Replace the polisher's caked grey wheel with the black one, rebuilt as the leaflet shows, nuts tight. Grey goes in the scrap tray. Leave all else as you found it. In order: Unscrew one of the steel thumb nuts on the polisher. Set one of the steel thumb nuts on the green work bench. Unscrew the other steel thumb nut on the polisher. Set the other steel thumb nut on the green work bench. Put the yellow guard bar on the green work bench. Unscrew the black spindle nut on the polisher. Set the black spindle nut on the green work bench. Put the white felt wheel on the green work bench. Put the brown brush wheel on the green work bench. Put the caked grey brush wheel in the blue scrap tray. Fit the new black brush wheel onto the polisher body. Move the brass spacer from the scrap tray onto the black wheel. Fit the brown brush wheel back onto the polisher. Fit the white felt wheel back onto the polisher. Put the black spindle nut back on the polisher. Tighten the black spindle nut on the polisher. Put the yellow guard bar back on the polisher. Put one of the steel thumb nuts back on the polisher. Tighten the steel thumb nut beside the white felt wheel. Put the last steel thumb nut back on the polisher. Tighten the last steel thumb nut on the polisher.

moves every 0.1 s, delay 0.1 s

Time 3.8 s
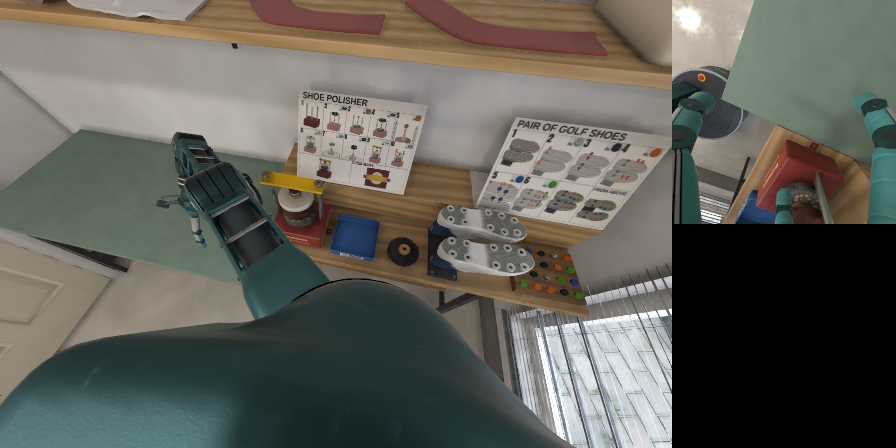C559 R407653343500600500527500596148t500416653i573542653m427542653e452578310

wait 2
R500501502501498501500
R499502504503496502500
R497504507505493503500
R495504509507490504500
R495506511509487505500e499514498
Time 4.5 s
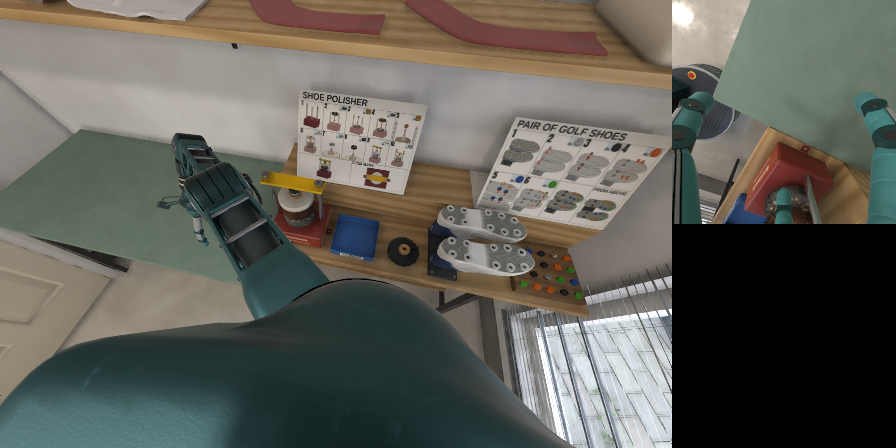C559 R406654346496600506518495598148t500416653i573542653m427542653e452579310

R493506514510484506500e501516496
R492507514511480506500
R491507515513477506500
R490505515514475506500
R491505513514473506500
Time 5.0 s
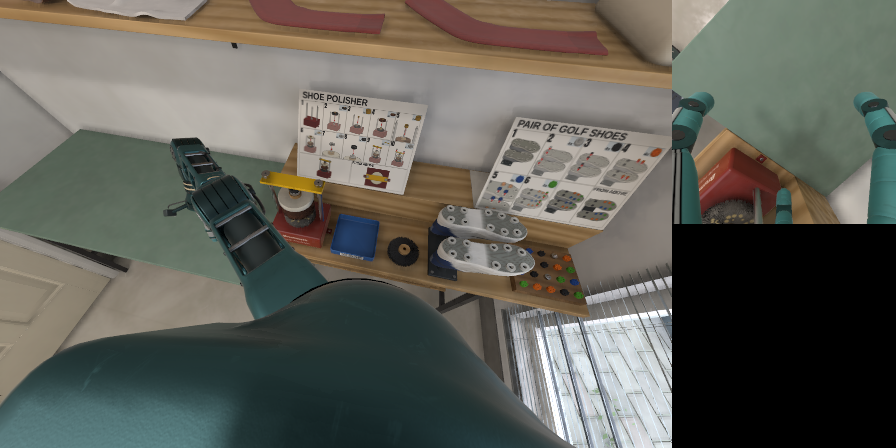C559 R402657353482596521488477597148t500416653i573542653m427542653e452584308

R491504511514470505500
R492504508514468504500
R493504506514467503500
R496504502514466501500
R498503499514464499500
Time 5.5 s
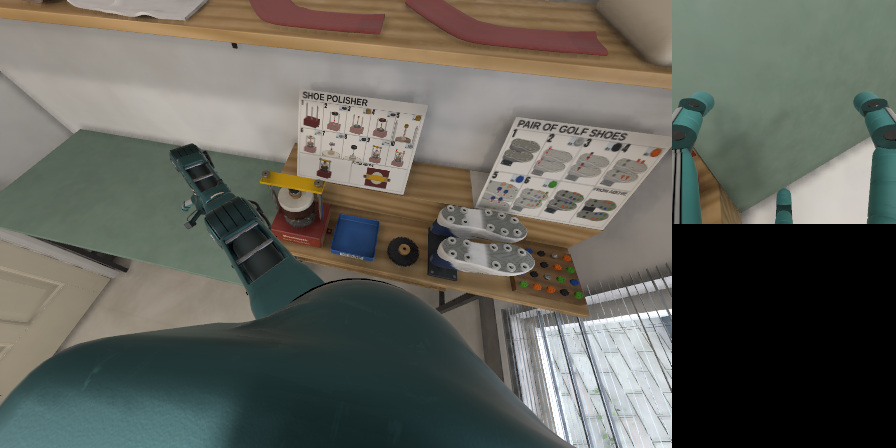C559 R397659358458587527439452563148t500416653i573542653m427542653e453597303

R502504496513464496500
R505505494511464494500
R509505492510465492500
R514505490509466491500
R518505489508467489500
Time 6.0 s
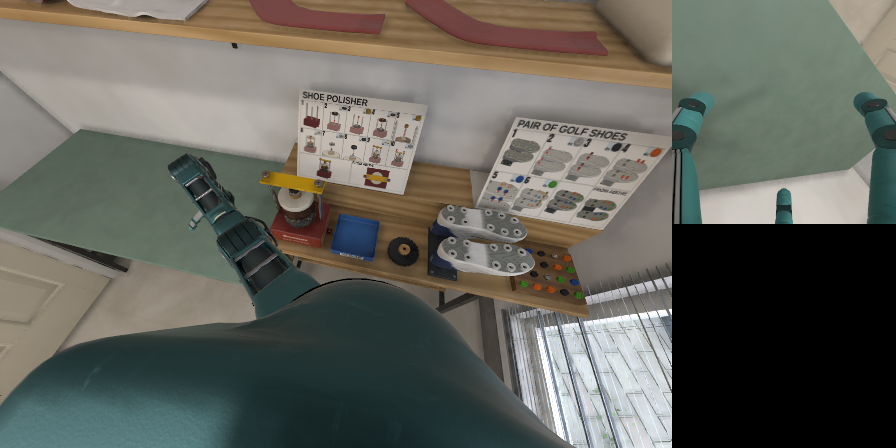C559 R401661354454588515412453503148t500416653i573542653m427542653e456608298

R521505489506469488500
R523504490505471487500
R525503490504474486500
R527501490504476485500
R527500491503479485500
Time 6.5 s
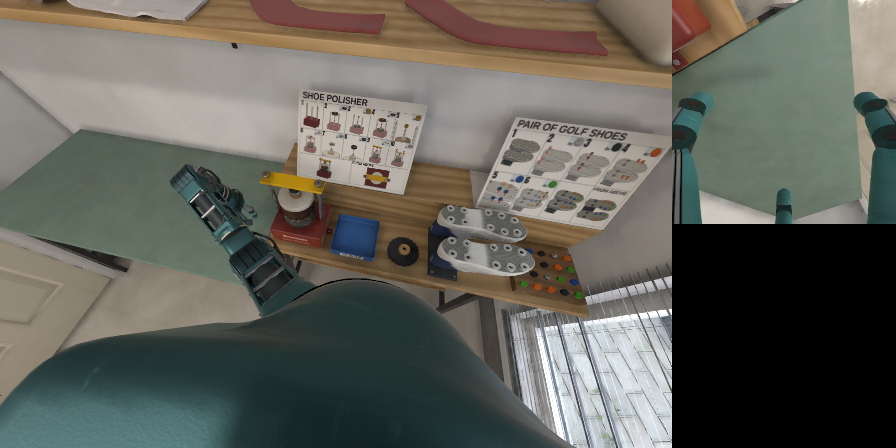C559 R413663349472596504414476454148t500416653i573542653m427542653e459617292

R526500492502481486500
R524499493501484487500
R522498494500486488500
R520498495500489490500
R516498496500492492500
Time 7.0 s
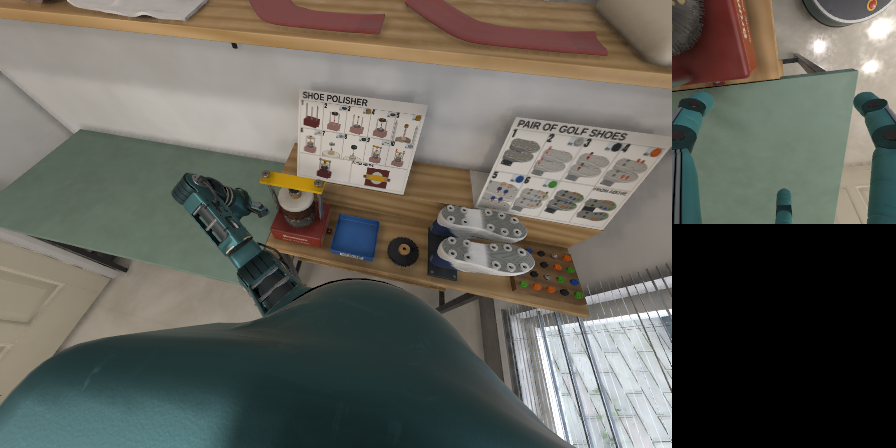C559 R425663345491600500426494433148t500416653i573542653m427542653e461622288

R513499496500494493500
R508498498500496495500
R504499499
R501500500500499499500
hold
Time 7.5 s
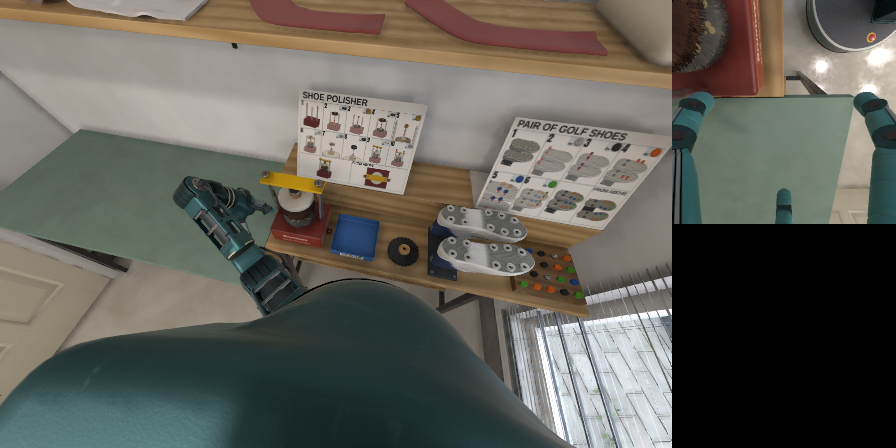C559 R430662344500600500432500427148t500416653i573542653m427542653e463624286

R500500500
hold
B500500502
B500500508
B500500518
B500500530
R499500499 B500500542
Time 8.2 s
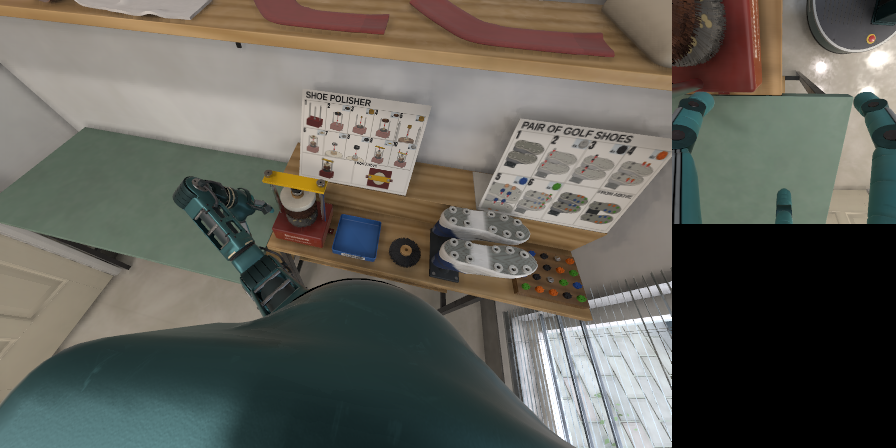C559 R430662344500600500432500427148t500416653i573542653m427542653e462624286

B500500552
R499500499 B500500560
B500500567
B500500574
B500500579
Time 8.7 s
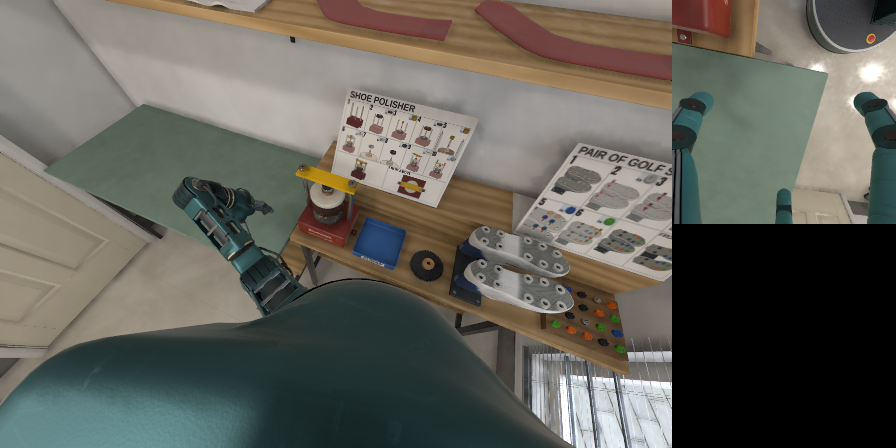C559 R430662344500600500432500427148t500416653i573542653m427542653e463624286

R499499499 B500500582
B500500583
B500500583
B500500582
B500500579
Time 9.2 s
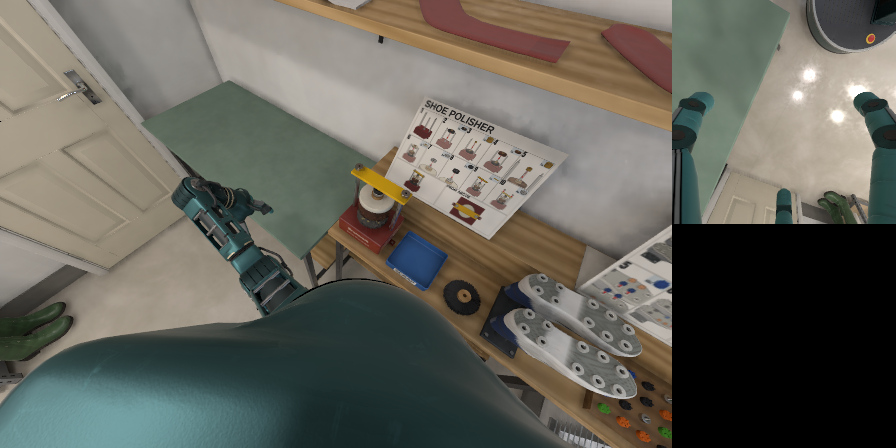C559 R430662344500600500432500427148t500416653i573542653m427542653e462624286

B500500574
B500500567
B500500560
R501500500 B500500551
B500500541
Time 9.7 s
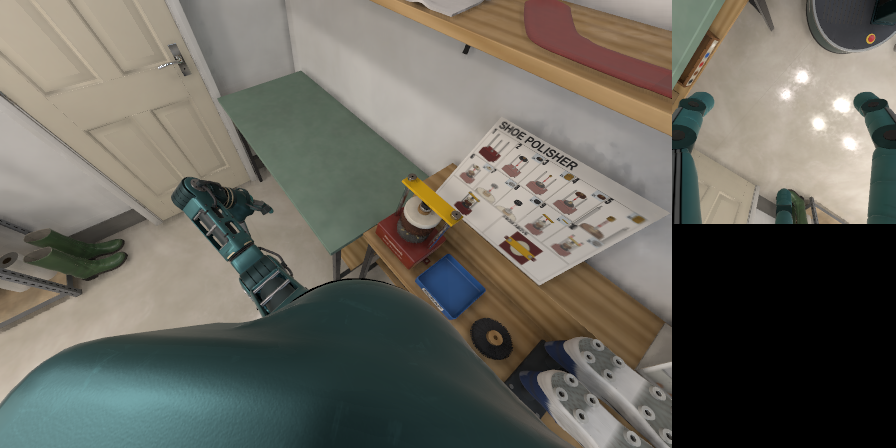C559 R430662344500600500432500427148t500416653i573542653m427542653e463624286

R501500501 B500500530
R501500501 B500500519
R501500501 B500500508
R502500501
hold
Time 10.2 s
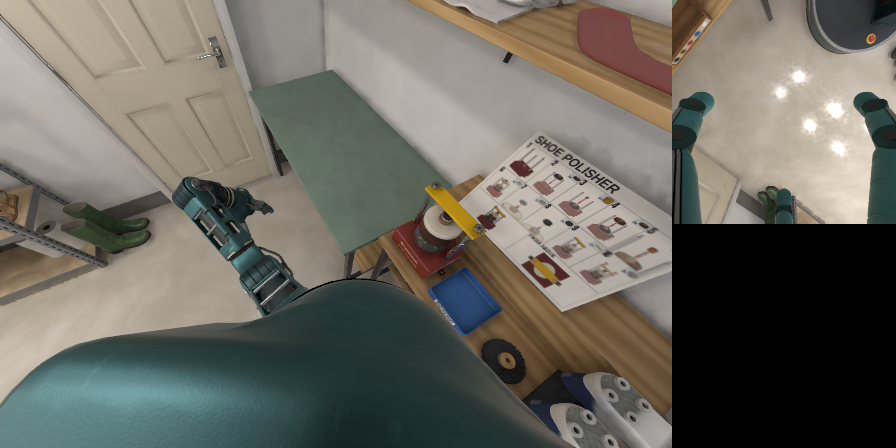C559 R430662344500600500432500427148t500416653i573542653m427542653e463624286

hold
hold
hold
R500498500
R500493500e500493500
R500485500e500485500
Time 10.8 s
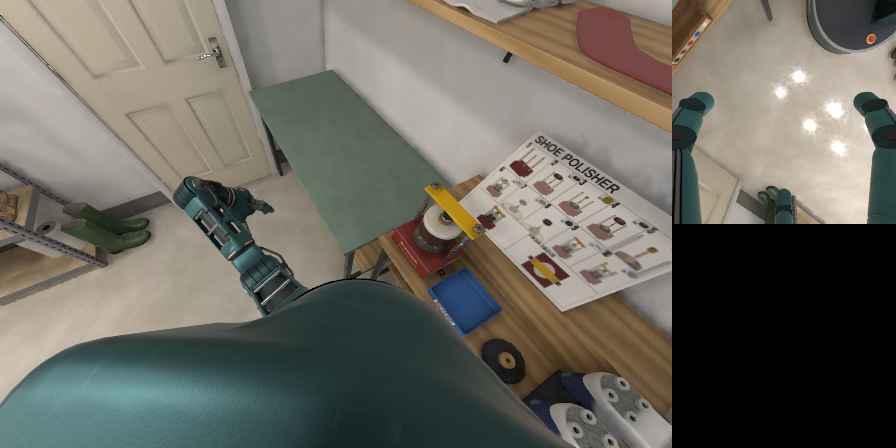C559 R430662344500600500432500427148t500416653i573542653m427542653e463623286

R500478500e500479500
R500473500e499477501
R500473500e499477501
R500477500e500478500
R500479500e500478500
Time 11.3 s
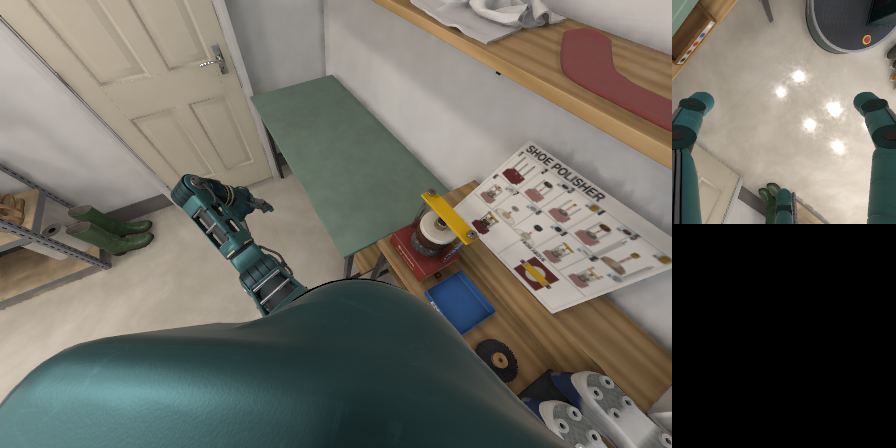C559 R430660344500600500432500427148t500416653i573542653m427542653e462622287

R500479500e500478500
R500478500e500478500
R500478500e500478500
R500479500e500479500
R500481500e500480500
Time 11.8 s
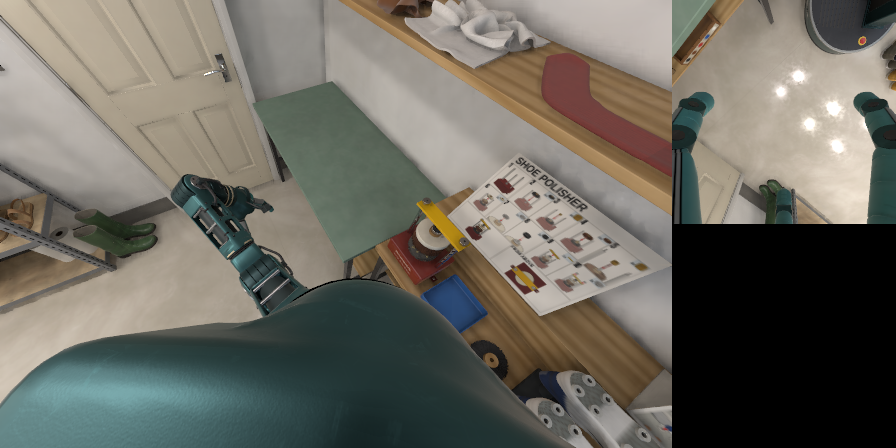C559 R430660344500600500432500427148t500416653i573542653m427542653e462623287

R500485500e501481499
R500491500e501487499
Re501495499
hold
hold
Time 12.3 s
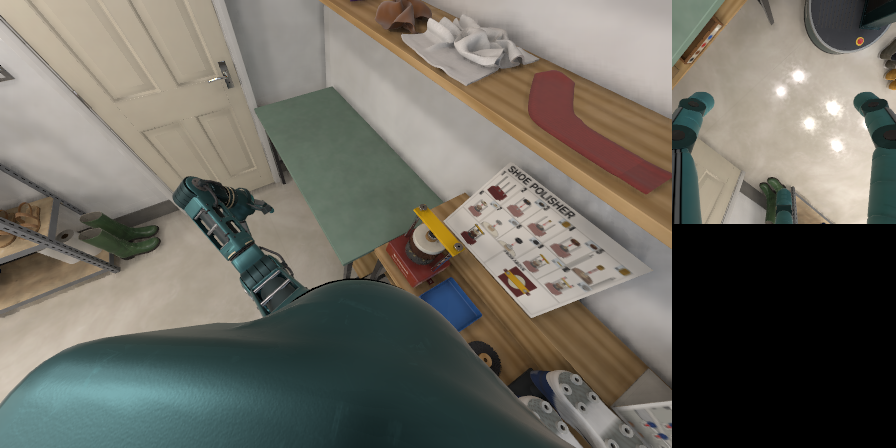C559 R430662344500600500432500427148t500416653i573542653m427542653e463624286

hold
R513498510500503500500t500501500i499500500m501500500
R527496520500507500500t500507500i494497500m506497500
R540494527500510500500t500512500i490494500m510494500
R546494529500512500500t500511500i490494500m510494500
R550494528500512500500t500508500i491495500m509495500
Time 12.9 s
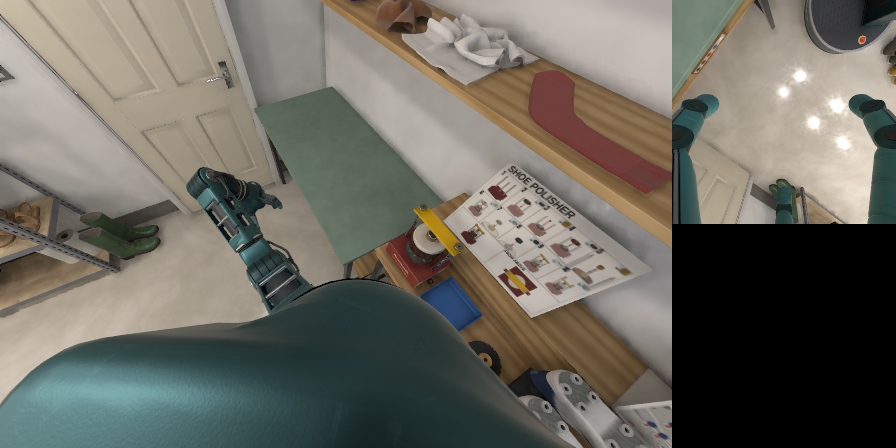C559 R442660352500600500425500434133t500425653i565537653m435537653e469623293

R551493525500512500500t500505500i491495500m509495500
R552493522500512500500t500505500i491495500m509495500
R553493519500513500500t500506500i491495500m509495500
R554493516500513500500t500507500i491495500m509495500
R555493514500513499500t500508500i490494500m510494500
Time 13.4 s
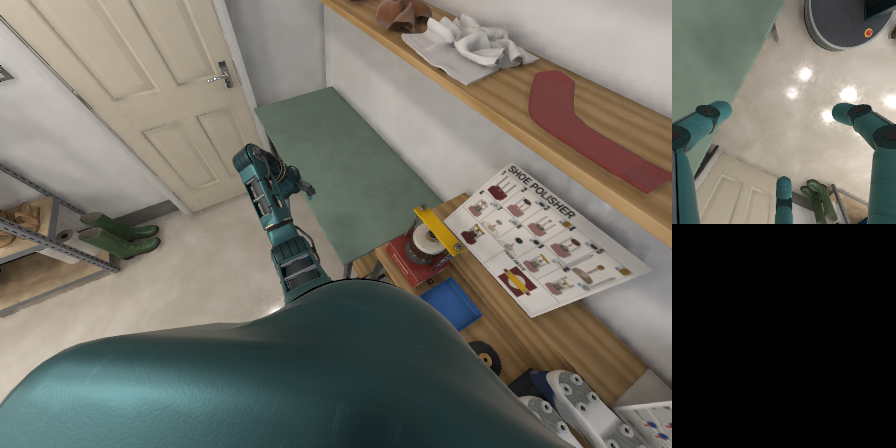C559 R466657364499600500413499451109t500434653i553530653m447530653e478623299

R555493512500513499500t500508500i490494500m510494500
R556493509500513499500t500508500i490494500m510494500
R556492506500512500500t500508500i490494500m510494500
R556492503500512500500t500508500i489494500m511494500
R556493500500513499500t500510500i490494500m510494500
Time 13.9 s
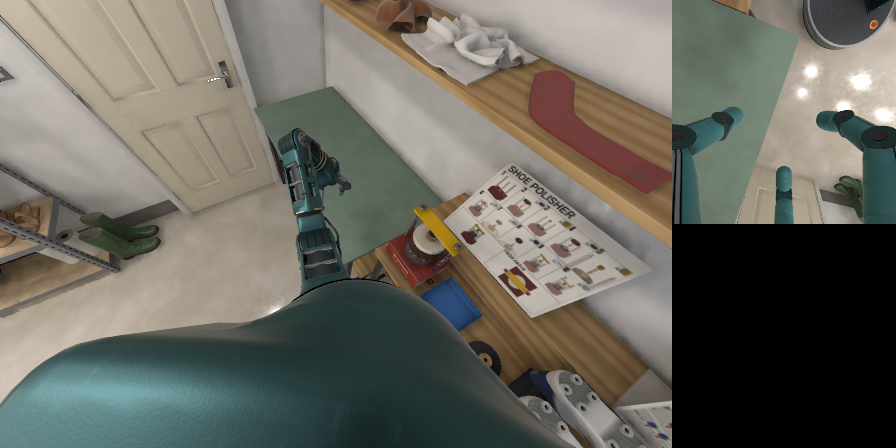C559 R498653369499600500403499474075t500448653i537521653m463521653e494621306

R556494498500513499500t500512500i495497500m505497500
R556493495500513500500t500512500i497498500m503498500
R556493492500513500500t500502499i497498499m503498499
R556494489500513499500t500509497i485492495m515492495
R555495487500513499500t500503500i499500500m501500500
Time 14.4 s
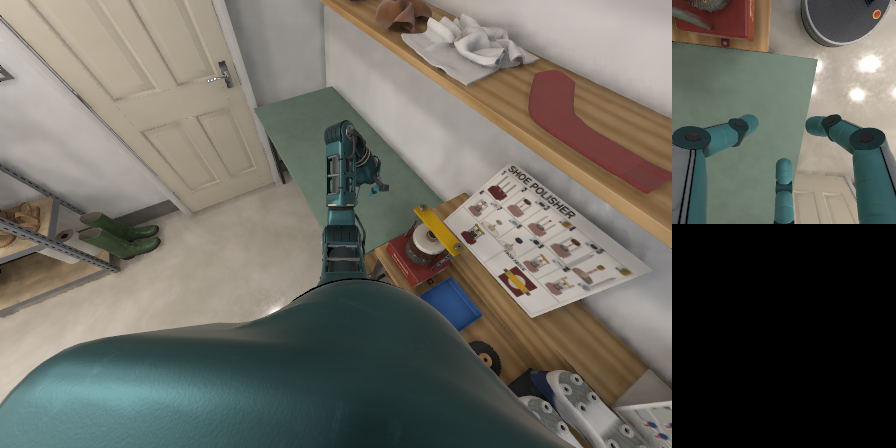C559 R527650367499600500400499497052t500461652i528516652m472516652e509621307

R554495484500513499500t500504501
R554495482500513500500t500501501i502501501m498501501
R553495479500513500500t500502500i503502500m497502500
R552496477500513499500i502501500m498501500
R550497474500513499500
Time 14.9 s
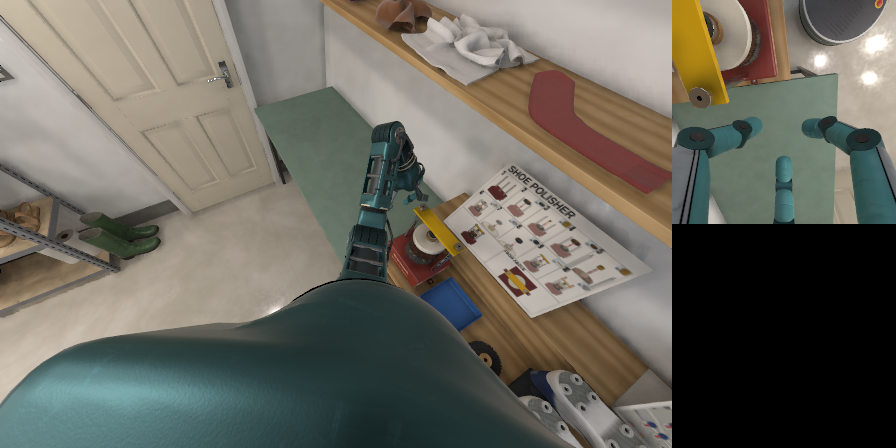C559 R552648359499600500402499519045t500467652i526515652m474515652e521620305

R549498472500513500500
R547498469500513500500
R546499467499513499500
R545500465499513499500
R543501464500513500500
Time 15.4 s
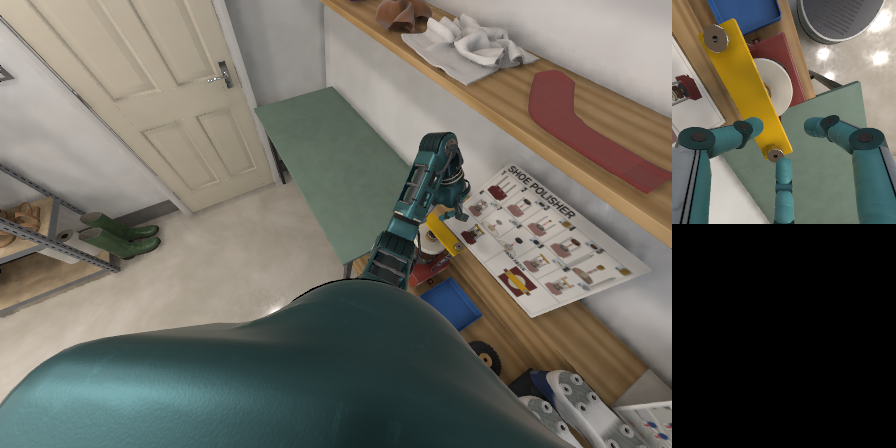C559 R578647344500600500409500541048t500467652i528516652m472516652e534620300

R540501462500513500500
R536502462500512500500
R528502468500510499500
R519502477500507499500
R509501488499504500500
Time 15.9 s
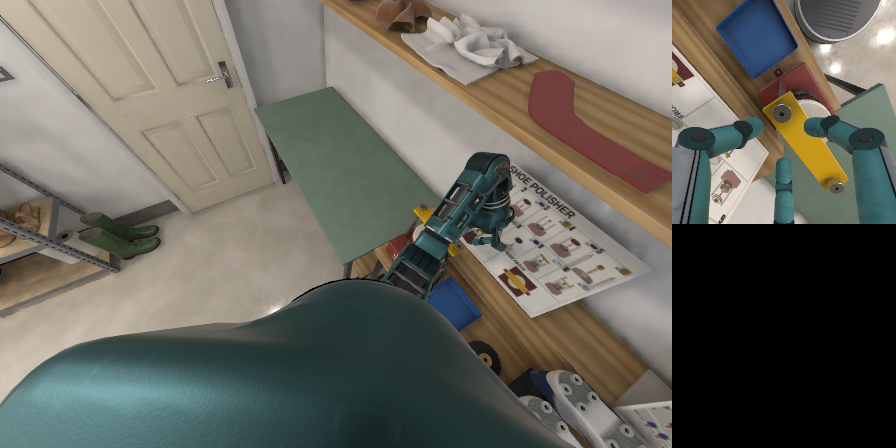C559 R598647324500600501421499561048t500467652i528516652m472516652e546621291

R503500497
hold
hold
hold
hold
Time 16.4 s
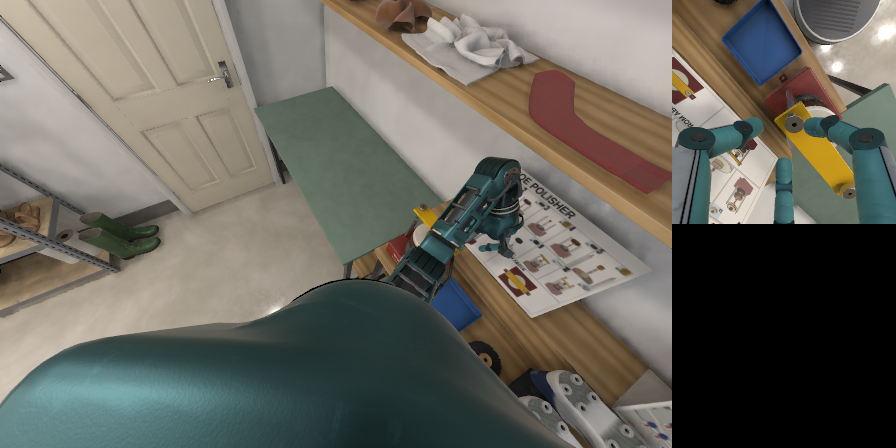C559 R600648322500600500422500563048t500467652i528516652m472516652e547621290

R496507501500501499500t500505500i496498500m504498500
R493515503500502499500
R492521504500503500500t500505500
R493521504500504500500t500504499i495497499m505497499
R496519502500504500500t500514495i482490492m518490492
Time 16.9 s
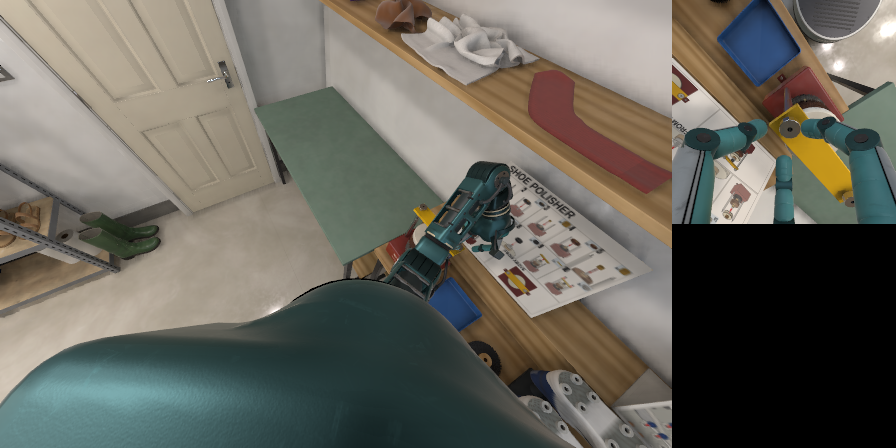C559 R598654323500600500424500565039t500473652i524514652m476514652e544623290

R499515501500504500500t500503499i497498499m503498499
R500509500t500497502i504502502m496502502
Rt500492503i508505504m491505504
Ri506503503m494503503
Rt500499500i502501501m498501501
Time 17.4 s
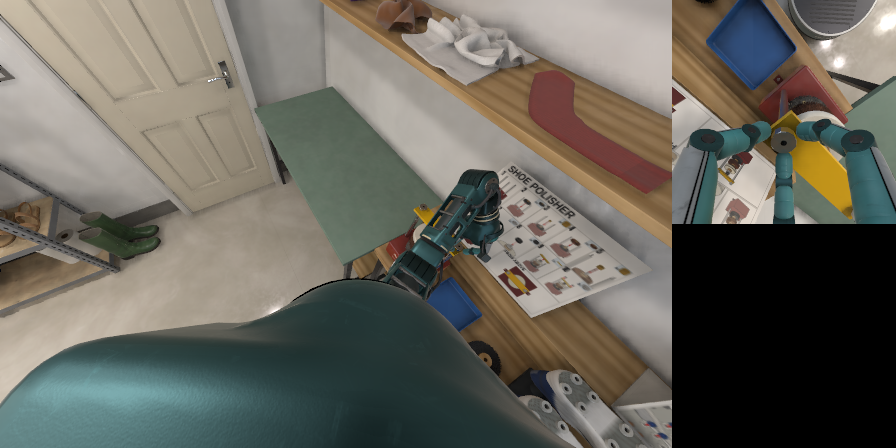C559 R597659324500600500427500568035t500474652i522513652m478513652e544624289

hold
Ri499500500
R499499500
hold
hold
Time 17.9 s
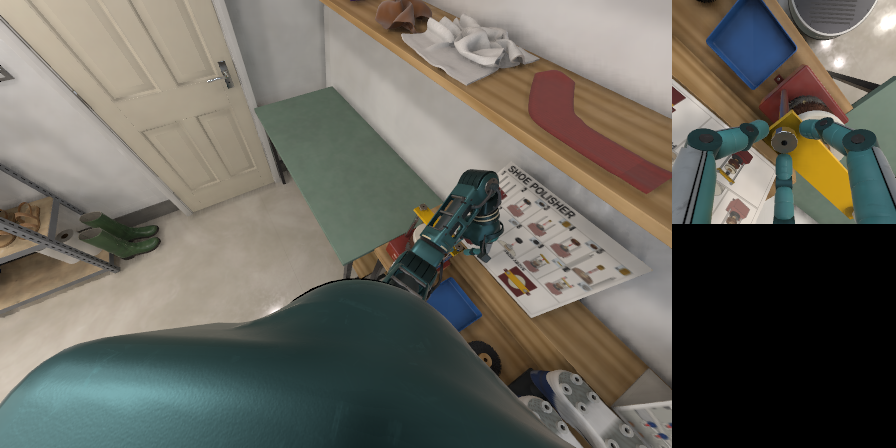C559 R597659324500600500427500568037t500474652i523513653m477513653e543624289

hold
R500499499t500505500i495497500m505497500
R500499498501499500500
Rt500505500i495497500m505497500
R500500499500499500500t500505500i495497500m505497500
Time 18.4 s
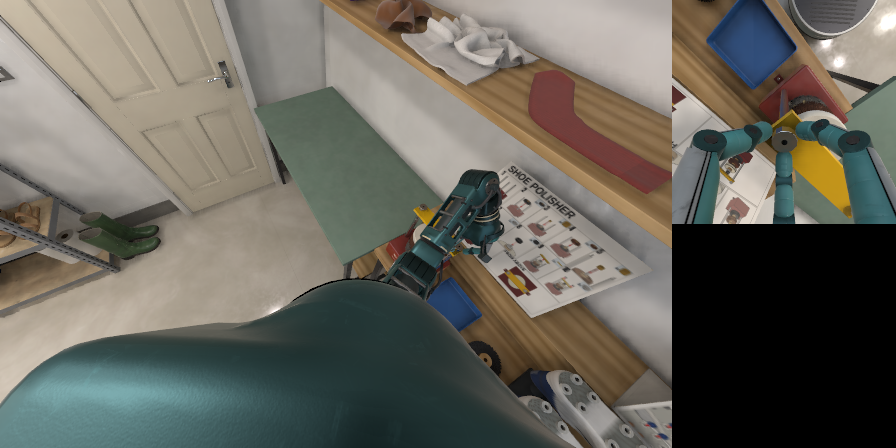C559 R597659324500600501426500568027t500478652i519511653m481511653e543625289

R500500500500497500500t500505500i495497500m505497500
R500500500500495500500t500505500i499500499m501500499
R500500500500494500500t500504498i493496496m507496496
R500500500500491500500t500511494i483490490m517490490
R500500500500474500500t500518490i475486484m525485484
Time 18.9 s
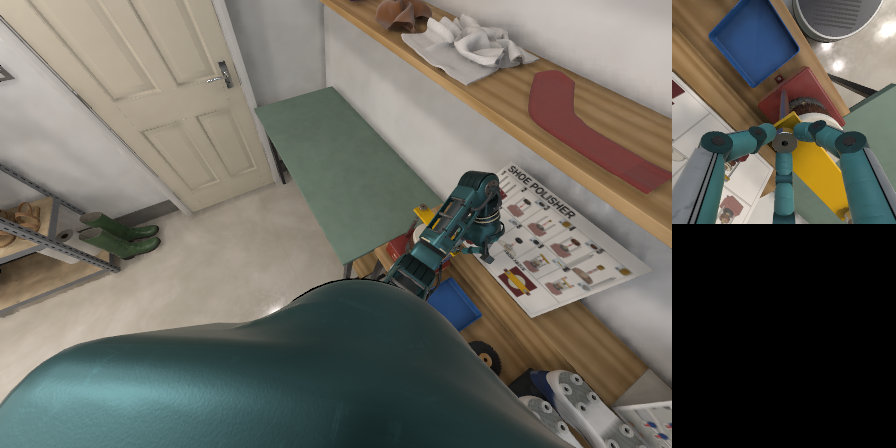C559 R597659323500600500420500561022t500482652i517510652m483510652e542626288

R500500500500456500500t500519489i474485483m526485483
R500499500500447500500
R500499499500445500500t500518490m525486484
R500499499501445500500
R499499499501448499500
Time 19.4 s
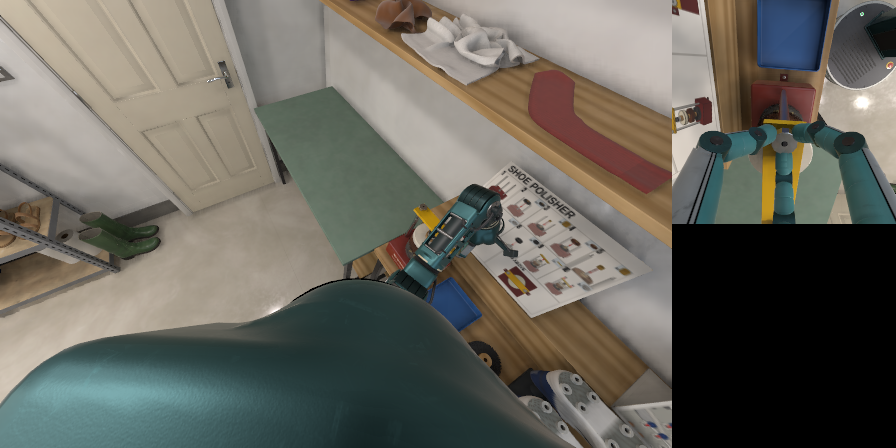C559 R597659324499600500403499476020t500483651i516509652m484509652e539633279

R500499499501466499500
hold
hold
hold
Rt500510495i487492493m514492493
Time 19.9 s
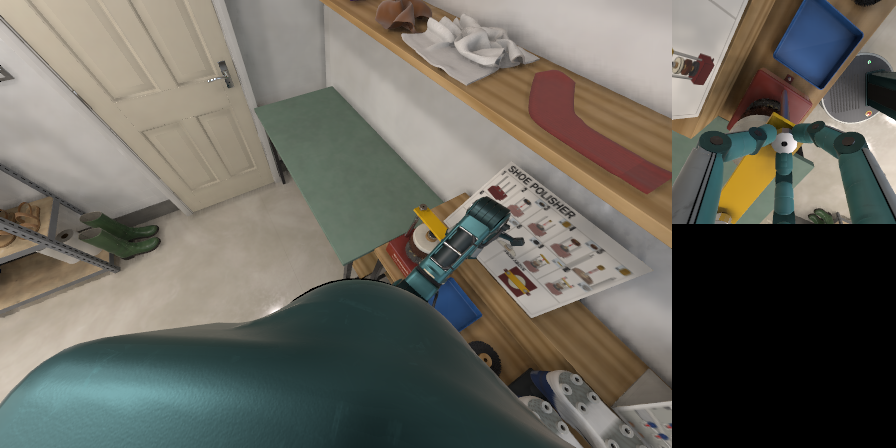C559 R597659323500600500414500449020t500482651i516509652m484509652e539634276

R500499500t500499500i499500500m501500500
Ri501500500m499500500
Rt500499500i501501500m499501500
Rt500499499i501501499m499501499
Rt500498499
Rt500499500
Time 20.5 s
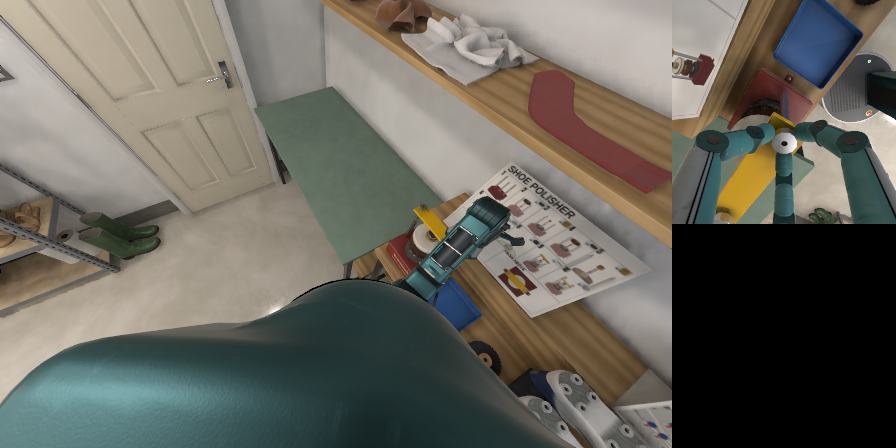C559 R597659324500600500414500449026t500480651i518511652m481511652e539634276

hold
R499499500
R499498500
R500494500500504500500i501501500
R500489500500511500500t500499500m499500500
R500489501500513500500
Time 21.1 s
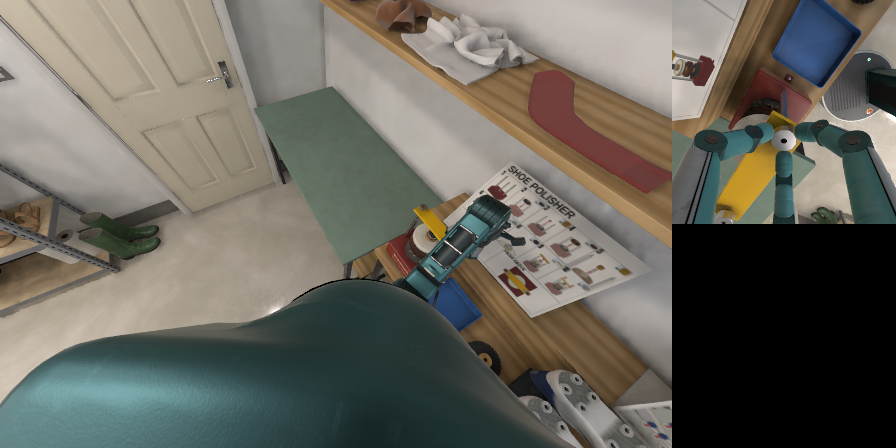C559 R597656324500600500411500455027t500479652i519511652m481511652e540633277

R500494501500508500500i501500501
Rt500499501
hold
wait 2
R503500499500505500500t500503500i497498500m501499501
R506500499499511500500t500506500i495497500m503498501
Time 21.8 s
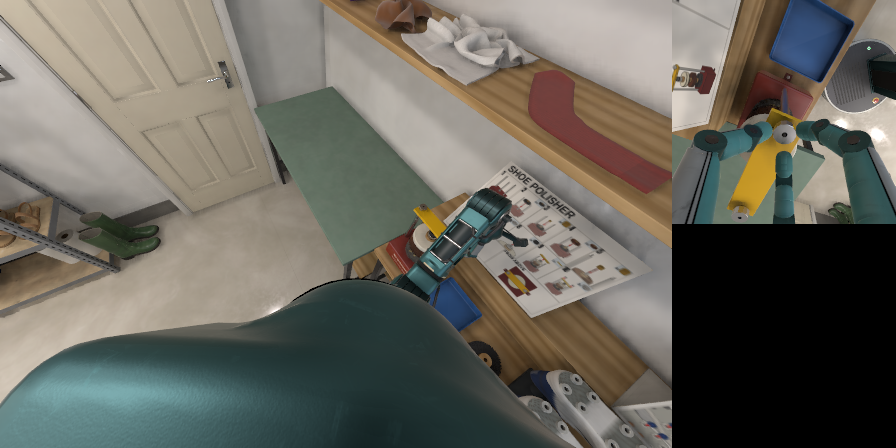C559 R597655324500600500408500462029t500477653i520512653m480511652e540632278

R507500499499514500500
R507500500500514500500t500506500i495497500m505497500
R507500499500514500500t500505500i495497500m505497500
R507500499500514500500t500505500i495497500m505497500
R507499499500514500500t500506500i495497500m505497500
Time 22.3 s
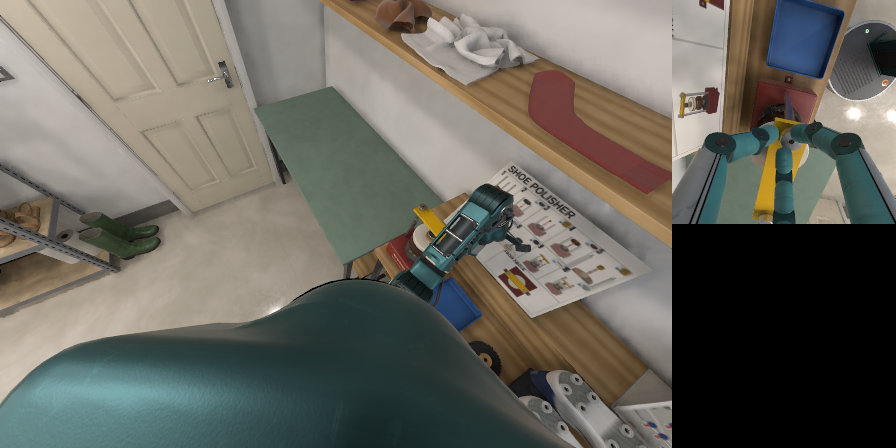C559 R601655323500600500401500486014t500486653i513507653m486508653e542630281

R507500499500514500500t500506500i495497500m506497500
R507500499500514500500t500506499i495497499m506497499
R507501500500513499500t500505499i494497499m506497499
R503505500500508499500t500502500i497499499m502499499
R498510500499503500500t500504498i494497497m505497497
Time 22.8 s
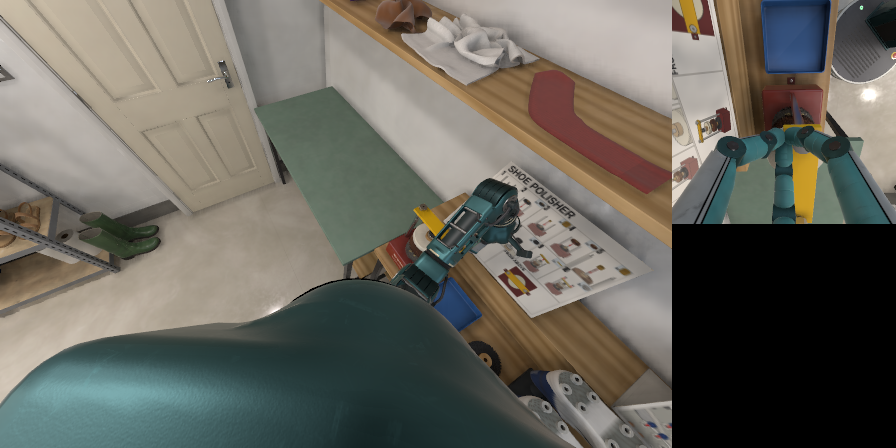C559 R604655323500600500400500510000t500493653i507504653m492505653e544628283

R494509500t500505498m506497497
R493505502
R494501507i494497497
R495500512
R491500515
